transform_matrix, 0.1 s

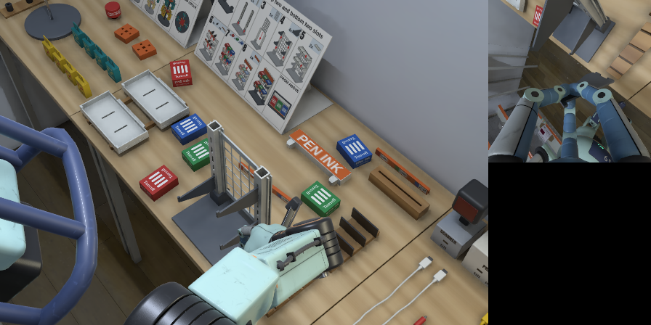R 381 244 1091, -4 58 -81, -3 -81 -58, 0, tips 0 -6 145, 5 2 145, -9 6 146. Base. Camera 36 -184 2062, 39 48 -79, 77 -64 -1
matrix: 0.998 -0.033 -0.044 0.381 -0.001 -0.811 0.584 0.244 -0.055 -0.584 -0.810 1.091; gripper: 0.000; thumb: 0.000 -0.006 0.145; index: 0.005 0.002 0.145; middle: -0.009 0.006 0.146
base: 0.000 0.000 0.000

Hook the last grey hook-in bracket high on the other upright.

matrix: 0.968 0.250 -0.022 0.366 0.226 -0.828 0.513 0.270 0.109 -0.501 -0.858 1.132; gripper: 0.044; thumb: 0.000 0.023 0.122; index: -0.030 -0.017 0.107; middle: 0.027 -0.016 0.108
